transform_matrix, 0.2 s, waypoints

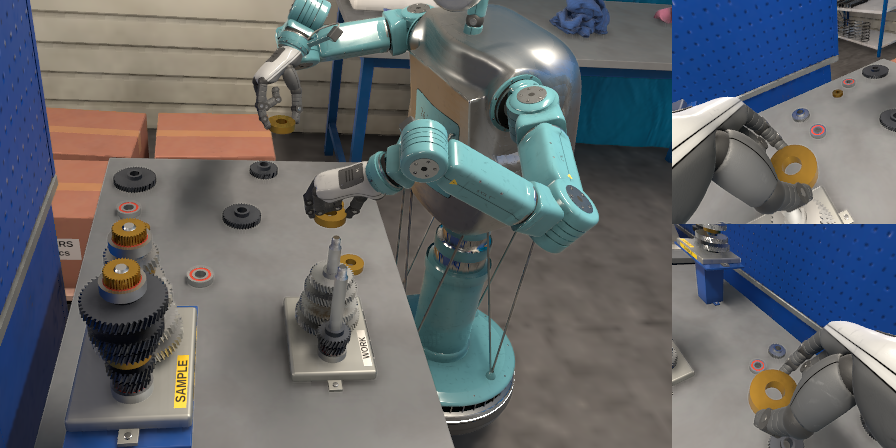R 541 60 261, -7 42 -91, 98 17 0, 29, tips 16 17 124, 16 76 125, 6 45 63. L 550 355 241, -11 -41 -91, -97 25 0, 27, tips 16 -19 124, 15 -77 125, 6 -45 62. Base. Camera 956 1228 879, -36 -74 -57, -92 37 10
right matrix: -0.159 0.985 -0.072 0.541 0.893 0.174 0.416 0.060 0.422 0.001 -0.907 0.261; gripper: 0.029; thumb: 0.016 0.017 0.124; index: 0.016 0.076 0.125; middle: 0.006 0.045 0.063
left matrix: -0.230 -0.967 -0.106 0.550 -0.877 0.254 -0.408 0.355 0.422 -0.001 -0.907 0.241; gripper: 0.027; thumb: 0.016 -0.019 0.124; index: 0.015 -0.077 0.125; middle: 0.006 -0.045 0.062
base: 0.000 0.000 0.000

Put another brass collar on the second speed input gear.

right matrix: -0.158 0.985 -0.073 0.541 0.895 0.174 0.411 0.059 0.417 0.000 -0.909 0.261; gripper: 0.014; thumb: 0.019 0.043 0.118; index: 0.018 0.050 0.119; middle: 0.006 0.044 0.064
left matrix: -0.231 -0.967 -0.110 0.563 -0.875 0.256 -0.410 0.439 0.424 0.002 -0.905 0.250; gripper: 0.012; thumb: 0.017 -0.042 0.118; index: 0.017 -0.055 0.120; middle: 0.006 -0.045 0.063
